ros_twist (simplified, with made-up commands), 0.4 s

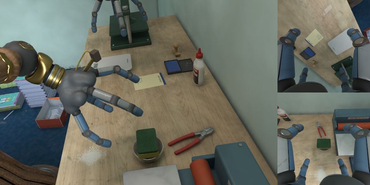R 684 -176 1053, 72 -2 -69, -51 -69 -51, 176, tips 0 -98 179, 97 0 179, 0 98 179, -97 0 179. L 706 289 1125, 3 -2 -100, -99 -12 -2, 195, tips 0 110 179, 110 0 179, 0 -110 179, -110 0 179. Camera 747 -659 1480, -1 79 -61, 99 -9 -12

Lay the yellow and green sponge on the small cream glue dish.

finished: true
